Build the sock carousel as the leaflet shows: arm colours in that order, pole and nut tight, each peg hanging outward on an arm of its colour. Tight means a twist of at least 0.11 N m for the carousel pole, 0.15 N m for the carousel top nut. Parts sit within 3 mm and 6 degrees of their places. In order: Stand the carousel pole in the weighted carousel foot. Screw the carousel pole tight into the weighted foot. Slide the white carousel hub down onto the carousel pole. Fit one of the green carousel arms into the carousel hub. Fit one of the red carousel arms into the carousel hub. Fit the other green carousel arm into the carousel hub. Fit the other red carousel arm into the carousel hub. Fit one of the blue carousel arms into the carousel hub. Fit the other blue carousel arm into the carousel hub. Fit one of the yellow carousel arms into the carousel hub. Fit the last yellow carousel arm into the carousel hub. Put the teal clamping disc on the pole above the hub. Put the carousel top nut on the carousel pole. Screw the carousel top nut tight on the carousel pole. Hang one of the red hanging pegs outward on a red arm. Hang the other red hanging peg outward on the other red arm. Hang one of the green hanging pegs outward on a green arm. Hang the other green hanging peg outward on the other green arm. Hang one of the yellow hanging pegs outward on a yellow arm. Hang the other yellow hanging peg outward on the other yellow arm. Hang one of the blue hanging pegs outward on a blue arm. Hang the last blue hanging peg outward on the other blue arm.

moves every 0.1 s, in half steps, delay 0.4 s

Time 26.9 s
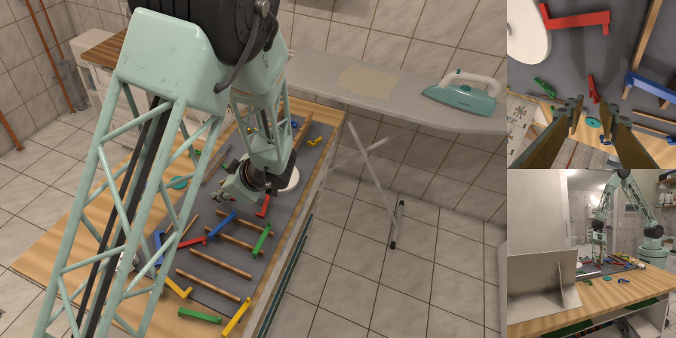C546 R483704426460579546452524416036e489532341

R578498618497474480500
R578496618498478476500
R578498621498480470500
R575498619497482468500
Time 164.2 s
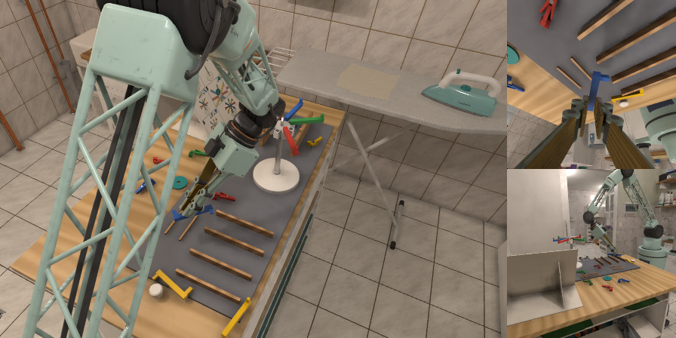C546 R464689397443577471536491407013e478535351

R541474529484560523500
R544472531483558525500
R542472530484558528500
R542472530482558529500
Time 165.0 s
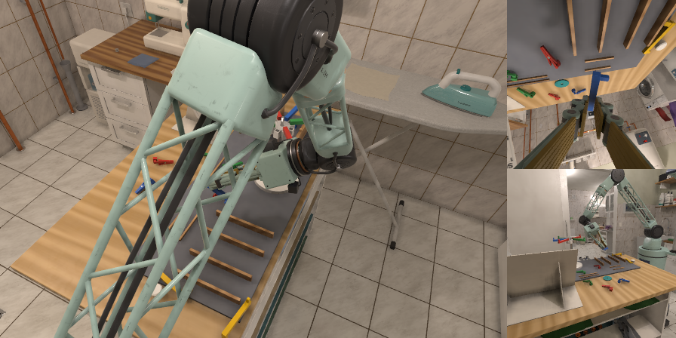C546 R482677410418554521455463418013e504537338

R544468534484550541500
R547468534483550542500
R550468534484550543500
R551468535486548545500
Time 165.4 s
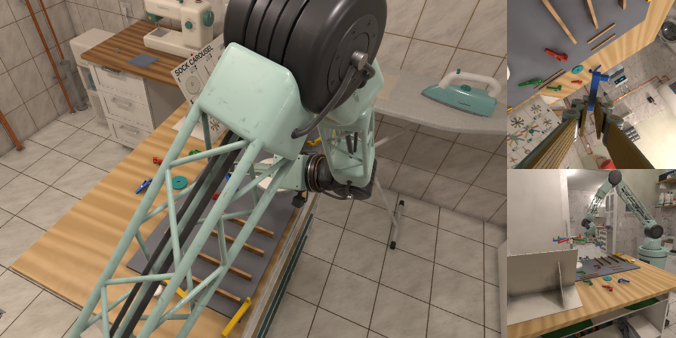C546 R492670418420538547440439448013e513539333

R553468536487546546500
R552466538490544548500
R553464539490544548500
R553468536493540548500
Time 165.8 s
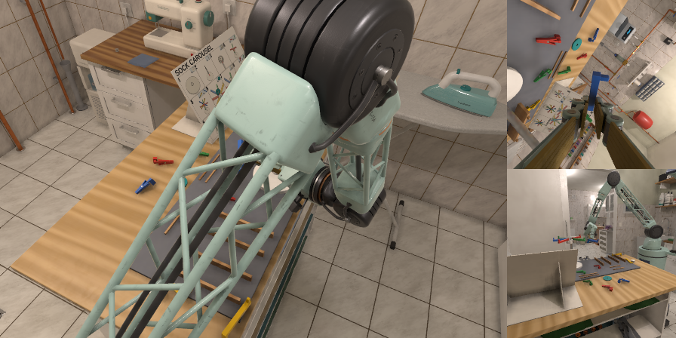C546 R503663425433523570450416479013e518540329

R545472530495536542500
R533494523498528532500
R517514513501516518500
R508518506501508508500
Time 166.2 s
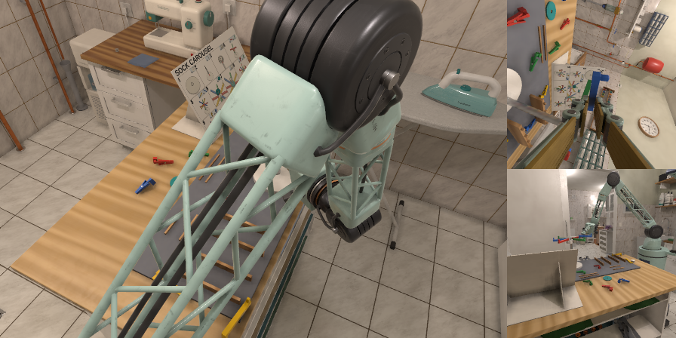C546 R515655434452509587480402499013e519540327

hold
hold
hold
hold
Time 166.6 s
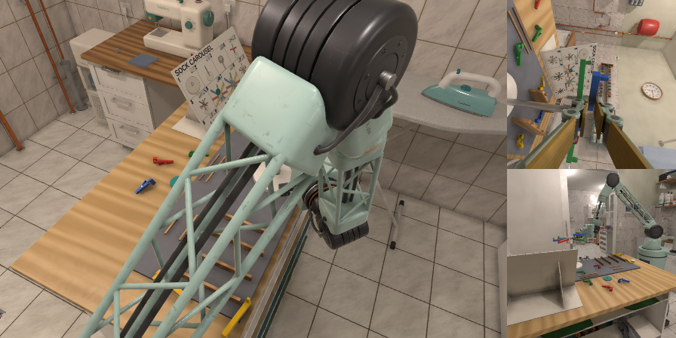C546 R522655438466502594500400503013e520541330

hold
hold
R500502500
R498506499503502500500
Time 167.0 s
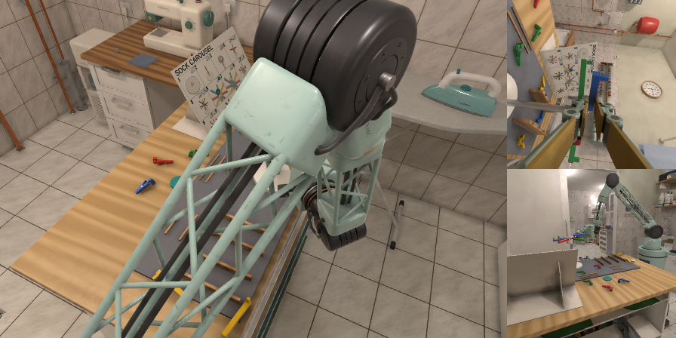C546 R522655438467502594501400503013e520542331

R498506499
R498508499503500500500
R500508500
R500510500
R500510500
R500512500
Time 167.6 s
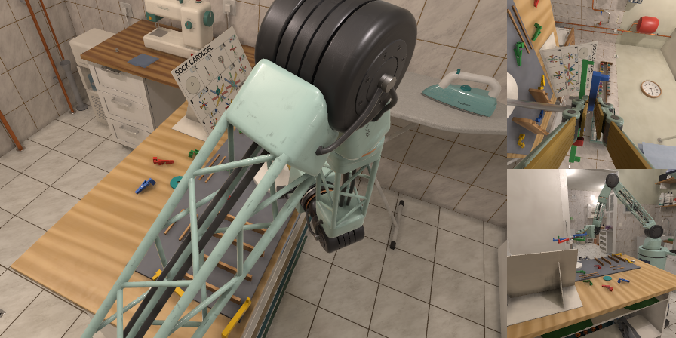C546 R522656437468501595500400502013e521543331

R499512502
R499510502
R500510500
R500510500
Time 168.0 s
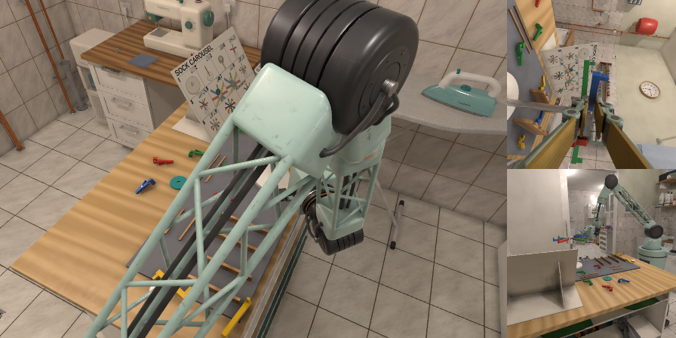C546 R522658437467501594500400501013e522545333

R500510500
R500510500
R500512500
R500510500
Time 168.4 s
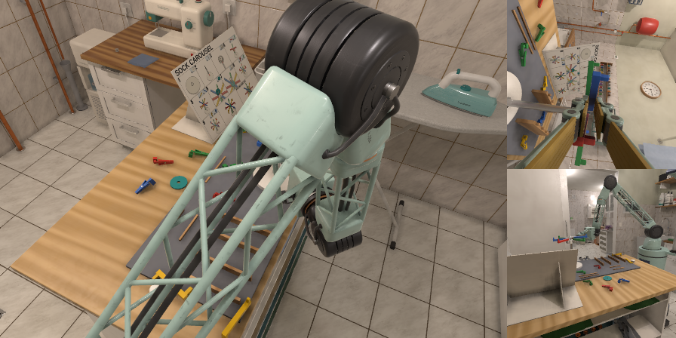C546 R522660437467501594500400501013e523547334

hold
hold
hold
R500500500500500500500
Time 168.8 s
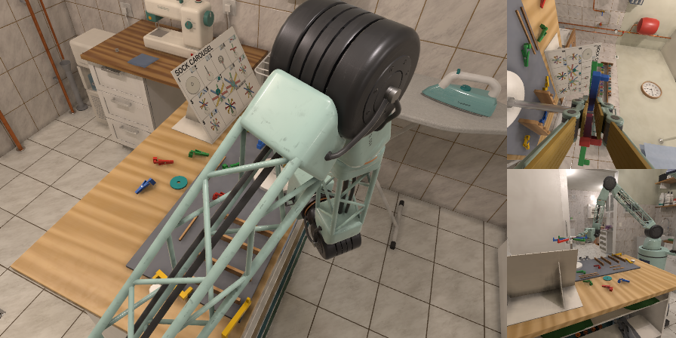C546 R522662437467501594500400501013e525549335

hold
hold
hold
R500500500500500500514
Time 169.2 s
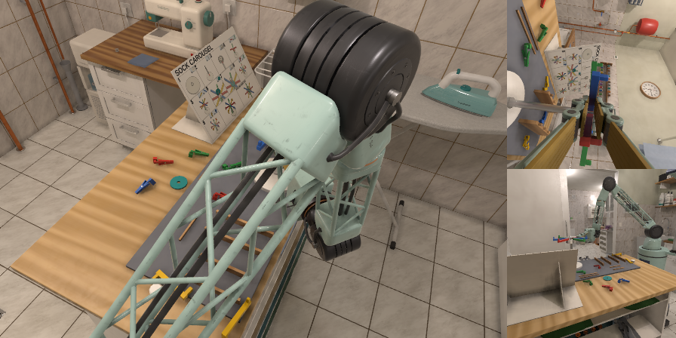C546 R522663437467500594500400500013e525549335

R500500500500500500512
hold
hold
hold
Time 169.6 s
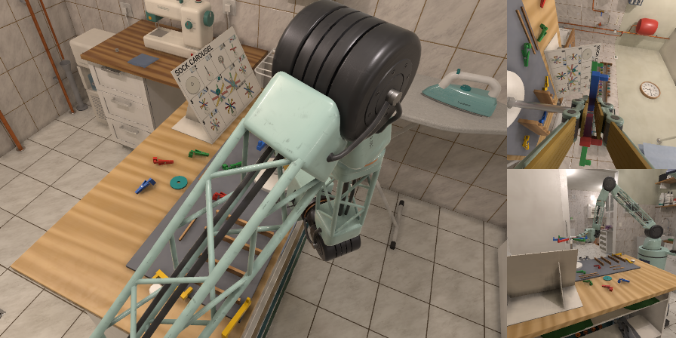C546 R522663437467500594500400500013e525549335

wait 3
R503500464498498493504
R503500427497494485500
R501504410496486472500
R491518420495476458500
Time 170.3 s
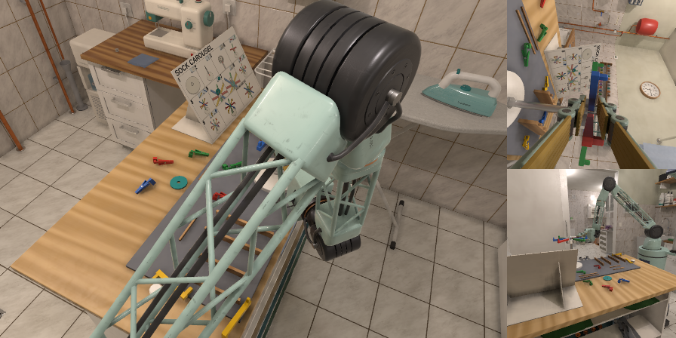C546 R522663437467500594500400500025e525549335

R483522427495470448500
R480526434496466444500
R481528440497462442500
R485528438497462442500
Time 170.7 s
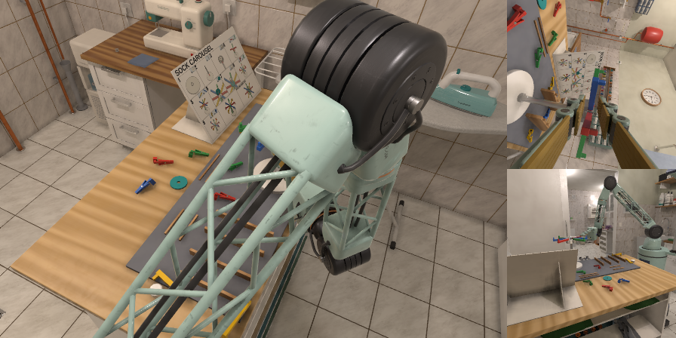C546 R522663425464505593488401501029e528545326

R484526439498460443500
R481526443498460443500
R484526445499458446500
R486524443499456446500
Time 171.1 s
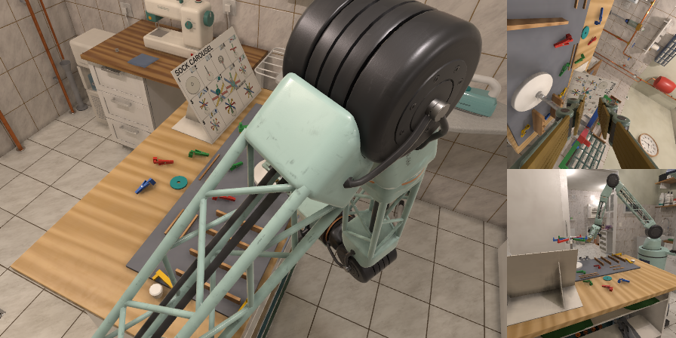C546 R518668410450523583451413495029e526538316

R487526445499454449500
R482522445501452450500
R485524448500452452500
R488522447500450452500
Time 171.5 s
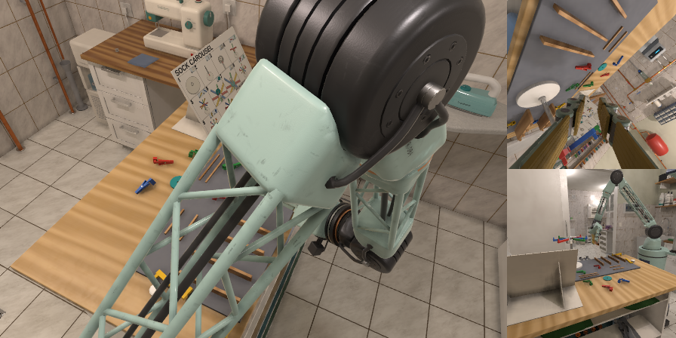C546 R514674397442544569424440475029e519531310

R488524447500448454500
R483524447500446457500
R485522448499444459500
R489520449499444459500
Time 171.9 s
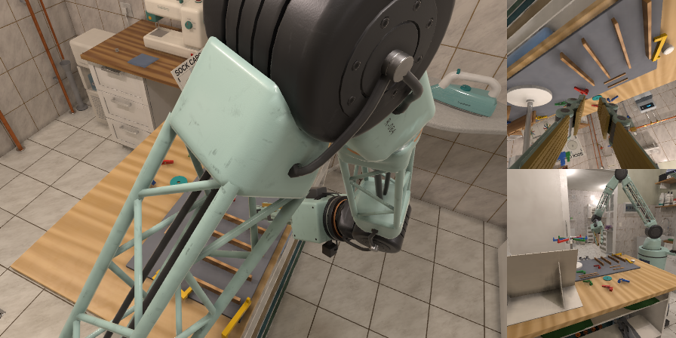C546 R511679385443564551420471447029e510524307

R488522447499442462500
R483522447499440466500
R488522450499440469500
R490520451499440469500
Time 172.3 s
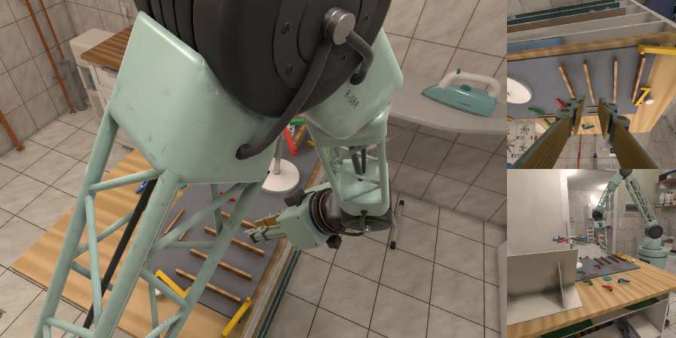C546 R508684374449580532441496419029e499519305

R488520450499438472500
R483520447497436475500
R486520449496436476500
R487520452497436478500
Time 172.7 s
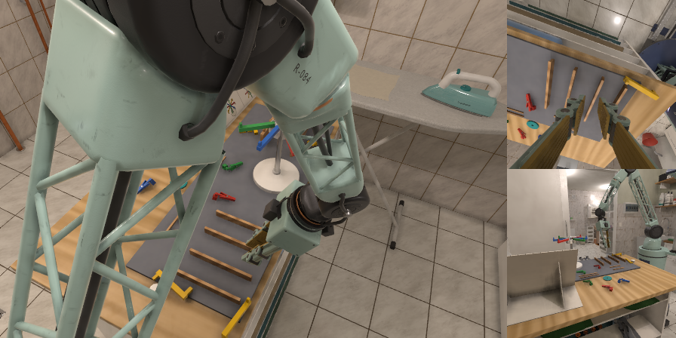C546 R506688364460590517476507403029e490514304

R488520450497436480500
R488520447497436485500
R488520453497440488500
R488520460496446489500
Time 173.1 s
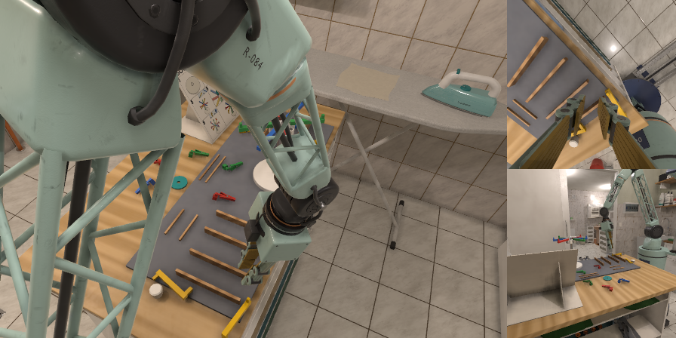C546 R503693351475597501529509405029e481512304

R488530470496460492500
R492538481498476496500
R497528490498490499500
R498508496498498499500
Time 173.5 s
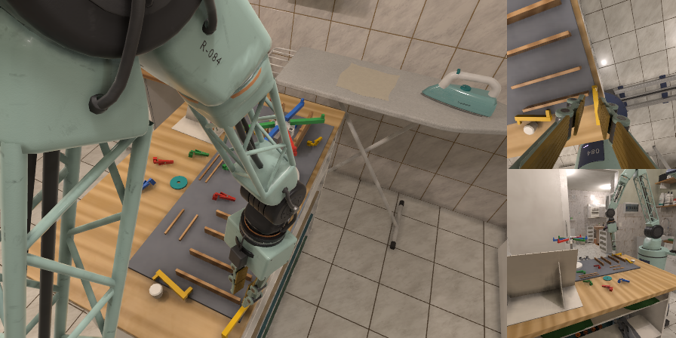C546 R500698341488599493570503428029e476510303

hold
hold
R498522499
R497540498
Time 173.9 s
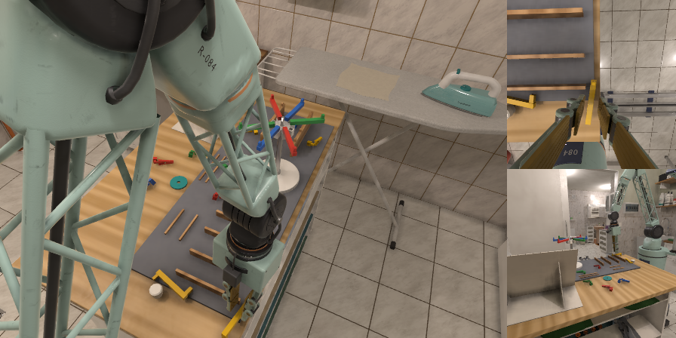C546 R498705336494599490583500445029e477512308

R497542498
R496530495
R497518498
R500506500
